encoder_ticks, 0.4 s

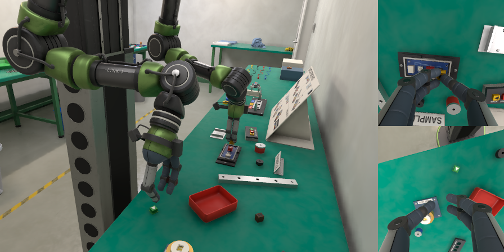R joints -4 -35 124 -39 -98 -80, 230 -279 127, 0 0 -100, 15 99 0, 20, tips 0 -19 146, 12 18 147, -12 18 147. L joints -22 -20 105 -36 -99 -69, 307 194 61, 0 -2 -100, 1 100 -2, 0, tips 0 8 145, 12 -9 147, -12 -9 147. Torso joints 777. Base. Camera 425 -707 490, -28 87 -40, 94 33 5
1999,1653,3463,1601,935,1138,20,0,-19,146,12,18,147,-12,18,147,1792,1819,3242,1635,920,1260,0,0,8,145,12,-9,147,-12,-9,147,777,0,0,2048

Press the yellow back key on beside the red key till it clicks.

1999,1653,3463,1601,936,1138,20,0,-19,146,12,18,147,-12,18,147,1792,1820,3234,1640,928,1263,0,0,3,143,12,-4,145,-12,-4,145,777,0,0,2048
